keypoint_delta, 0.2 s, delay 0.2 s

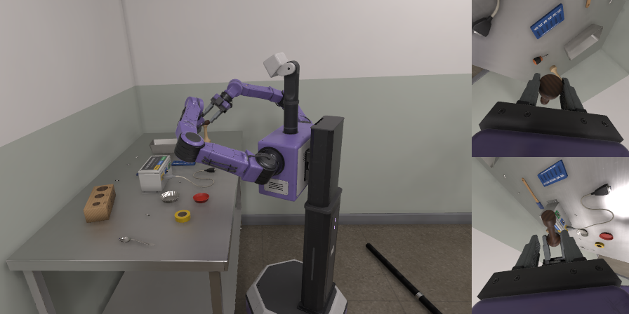R -163 405 1572, -70 65 -28, 70 58 -42, 45. L -228 441 1510, -13 69 71, -68 -58 44, 41. Base. Camera 677, -2 38 93, 100 4 0

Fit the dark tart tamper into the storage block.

R508496530507517510514522532 L475497444491526472462517465 B500500500
